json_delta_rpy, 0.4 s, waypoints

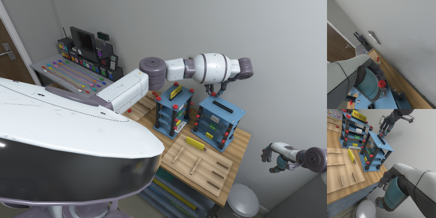R 732 -244 197, 1 0 -100, 67 74 1, 31, tips 22 32 153, 33 84 154, 9 83 154. L 902 194 268, 0 0 -100, 1 -100 0, 23, tips 21 -34 153, 34 -76 155, 9 -78 155. Base. Camera 68 -180 890, 54 51 -67, 72 -69 5

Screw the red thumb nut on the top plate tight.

{"right": {"position": {"x": -0.2, "y": -0.1, "z": -0.3}, "thumb": {"thumb_x": -0.1, "thumb_y": 0.2, "thumb_z": -0.1}, "index": {"index_x": 0.0, "index_y": -0.1, "index_z": 0.0}, "middle": {"middle_x": 0.0, "middle_y": -0.1, "middle_z": 0.0}}, "left": {"position": {"x": 0.1, "y": 0.1, "z": -0.5}, "rotation": {"roll": -0.1, "pitch": -0.1, "yaw": -26.4}, "grip": 0.05, "thumb": {"thumb_x": 0.6, "thumb_y": -10.0, "thumb_z": -2.0}, "index": {"index_x": -0.9, "index_y": 2.5, "index_z": -0.9}, "middle": {"middle_x": -1.0, "middle_y": 5.1, "middle_z": -1.7}}, "base": {"forward": 0.0, "left": 0.1, "turn_left": 0.0}}
